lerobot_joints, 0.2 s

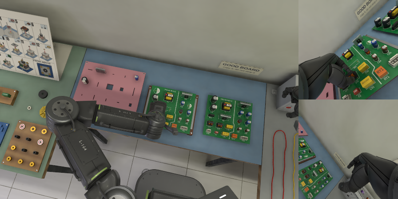R joints 153 59 -122 121 103 -69 44, 439 -200 356, 0 0 -100, 97 26 0, 29, tips 13 10 104, 12 68 105, 6 37 63, -8 34 56, -18 32 50. L joints 90 54 -114 137 34 -75 97, 418 156 51, 0 0 -100, -100 0 0, 5, tips 13 -27 104, 13 -52 105, 6 -37 54, -8 -36 48, -18 -35 43. Torso joints 668. Base. Camera 152 145 1009, 31 7 -95, 22 -98 0
{"right_j1.pos": 153.2, "right_j2.pos": 59.0, "right_j3.pos": -121.6, "right_j4.pos": 121.1, "right_j5.pos": 102.8, "right_j6.pos": -68.9, "right_j7.pos": 43.9, "right_grip.pos": 37, "right_thumb_x.pos": 12.5, "right_thumb_y.pos": 10.2, "right_thumb_z.pos": 104.3, "right_index_x.pos": 12.1, "right_index_y.pos": 68.0, "right_index_z.pos": 105.1, "right_middle_x.pos": 5.5, "right_middle_y.pos": 36.6, "right_middle_z.pos": 62.6, "right_ring_x.pos": -8.1, "right_ring_y.pos": 33.6, "right_ring_z.pos": 55.6, "right_little_x.pos": -17.8, "right_little_y.pos": 32.5, "right_little_z.pos": 50.1, "left_j1.pos": 90.1, "left_j2.pos": 54.1, "left_j3.pos": -113.9, "left_j4.pos": 137.4, "left_j5.pos": 33.6, "left_j6.pos": -75.0, "left_j7.pos": 96.7, "left_grip.pos": 6, "left_thumb_x.pos": 12.7, "left_thumb_y.pos": -26.7, "left_thumb_z.pos": 104.3, "left_index_x.pos": 13.0, "left_index_y.pos": -51.9, "left_index_z.pos": 105.3, "left_middle_x.pos": 5.8, "left_middle_y.pos": -37.1, "left_middle_z.pos": 53.8, "left_ring_x.pos": -8.2, "left_ring_y.pos": -35.7, "left_ring_z.pos": 48.0, "left_little_x.pos": -18.1, "left_little_y.pos": -35.1, "left_little_z.pos": 43.3, "t1.pos": 668.2, "forward.pos": 0.0, "left.pos": 0.0, "turn_left.pos": 0.0}

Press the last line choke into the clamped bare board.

{"right_j1.pos": 153.2, "right_j2.pos": 59.0, "right_j3.pos": -121.6, "right_j4.pos": 121.1, "right_j5.pos": 102.8, "right_j6.pos": -68.9, "right_j7.pos": 43.9, "right_grip.pos": 37, "right_thumb_x.pos": 12.5, "right_thumb_y.pos": 10.3, "right_thumb_z.pos": 104.3, "right_index_x.pos": 12.1, "right_index_y.pos": 68.4, "right_index_z.pos": 105.1, "right_middle_x.pos": 5.5, "right_middle_y.pos": 36.6, "right_middle_z.pos": 62.3, "right_ring_x.pos": -8.2, "right_ring_y.pos": 34.0, "right_ring_z.pos": 55.1, "right_little_x.pos": -17.6, "right_little_y.pos": 32.5, "right_little_z.pos": 50.3, "left_j1.pos": 89.9, "left_j2.pos": 54.4, "left_j3.pos": -114.0, "left_j4.pos": 137.6, "left_j5.pos": 33.0, "left_j6.pos": -74.8, "left_j7.pos": 96.9, "left_grip.pos": 0, "left_thumb_x.pos": 13.5, "left_thumb_y.pos": -33.4, "left_thumb_z.pos": 102.5, "left_index_x.pos": 13.9, "left_index_y.pos": -45.4, "left_index_z.pos": 103.4, "left_middle_x.pos": 5.7, "left_middle_y.pos": -37.1, "left_middle_z.pos": 54.0, "left_ring_x.pos": -8.2, "left_ring_y.pos": -35.9, "left_ring_z.pos": 48.2, "left_little_x.pos": -17.5, "left_little_y.pos": -34.6, "left_little_z.pos": 43.7, "t1.pos": 668.2, "forward.pos": 0.0, "left.pos": 0.0, "turn_left.pos": 0.0}
